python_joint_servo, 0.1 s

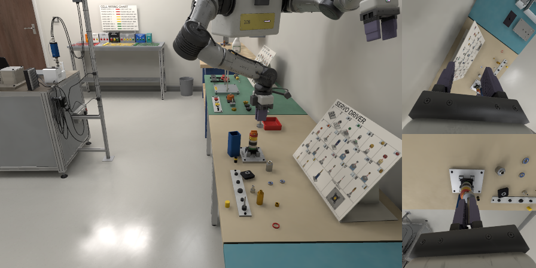R joints 67 45 -109 116 57 -68 10, 370 -189 188, 0 0 -100, 95 -31 0, 7. L joints 86 -13 -54 35 44 -90 32, 713 -76 538, 36 -3 -93, -13 -99 -1, 55. Torso joints 586. Base. Camera 1199 -976 633, -78 47 -42, 51 86 0
right.servo_j([1.162, 0.777, -1.905, 2.030, 0.989, -1.182, 0.168])
right.gripper.move(0.007)
left.servo_j([1.506, -0.234, -0.935, 0.613, 0.765, -1.573, 0.565])
left.gripper.move(0.055)
torso.move(0.586)
base.move(0.000, 0.000, 0.000)

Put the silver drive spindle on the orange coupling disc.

right.servo_j([1.124, 0.826, -1.882, 2.072, 0.954, -1.198, 0.397])
right.gripper.move(0.000)
left.servo_j([1.508, -0.235, -0.934, 0.610, 0.765, -1.573, 0.564])
